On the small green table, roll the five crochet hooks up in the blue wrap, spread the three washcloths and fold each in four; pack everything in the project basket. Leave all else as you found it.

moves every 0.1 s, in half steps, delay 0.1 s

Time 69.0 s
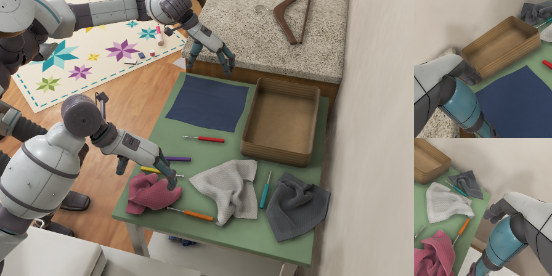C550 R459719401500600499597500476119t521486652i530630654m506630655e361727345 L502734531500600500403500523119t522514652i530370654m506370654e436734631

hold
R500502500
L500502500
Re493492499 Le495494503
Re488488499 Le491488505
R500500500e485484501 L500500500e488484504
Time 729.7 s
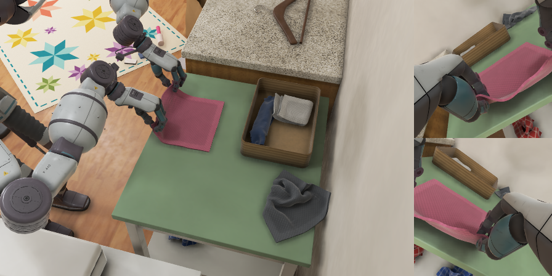C550 R456754478518598495595481476000t523550652i530571654m506569653e389716377 L468753528518598494406519529000t522449651i530430654m506431653e418670649

R536476492503500505500e512480501 L536476490503500505500
R536484492503500505500e510484502 L538484491501500506500
R536488492502500508500e510486502 L538488491502500508500
R538488491502500508500e511486503 L540490490502500508500
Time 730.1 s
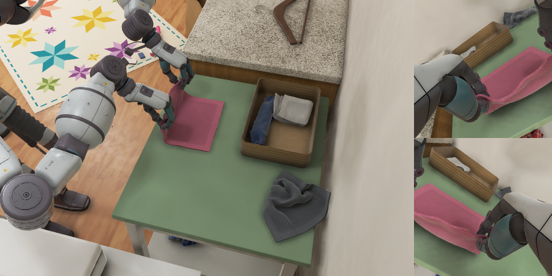C550 R463749477513599497596487476000t523550652i530571654m506568653e392712377 L475749526513599496405514529000t522449651i530430654m506431653e421666646

R540492490502500508500e511488503 L540492490502500508500
R542494489502500508500e509488504 L543492491504500507500
R542496489502500508500e510488506 L543494491504500507500
R542498489504500507500e510490506 L540498490502500508500
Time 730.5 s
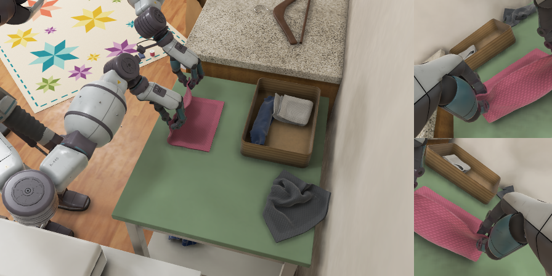C550 R471747475506600498597493475000t523550652i530571654m506568653e394709379 L484747524507600498405507530000t522449651i530430654m506431653e426662641

R540500490504500507500 L540502490502500508500
R541504492502500508500 L540504490502500508500
R541510492502500508500 L540508490502500508500
R540514490502500508500 L540512490502500508500
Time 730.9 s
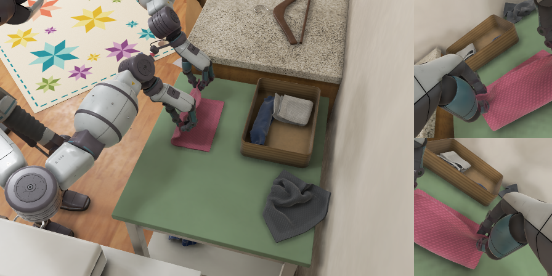C550 R480748473500600500597500475000t522550652i530571654m506568653e397707380 L492747522501600500405501530000t522449651i530430654m506431653e430660636

R537516489502500508500 L540516490504500507500
R538516491502500508500i499489496 L538518491505500509500
R536518492503500510500e513496511 L536518490503500510500e523494467
R534522491503500510500e514494513 L535522493503500510500
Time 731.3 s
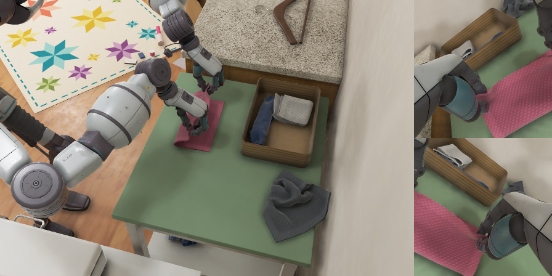C550 R488751471493600501597507475000t522550652i530571654m506568653e399708383 L500750520494600502405493530000t522449651i530430654m506432652e435661629

R534526491503500510500 L533524494503500510500
R532526492503500510500 L530528493503500510500
R528528494503500510500 L528530494503500510500
R524528494504500507500 L524528494502500508500
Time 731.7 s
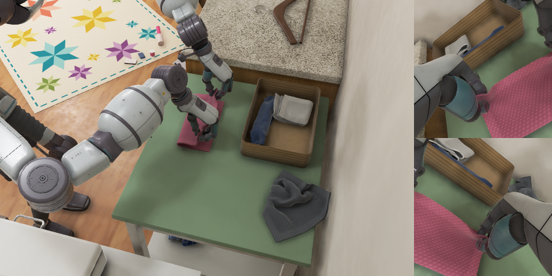C550 R494756469485599503596515476000t522550652i530571654m506568652e402708387 L507755519486599504406485530000t522449651i530430654m507432652e440661622

R518526495503500505500 L520524494503500505500
R512520498 L513520495502500504500
R508512498501500502500i500489496 L508512498
R504506498 L504506500
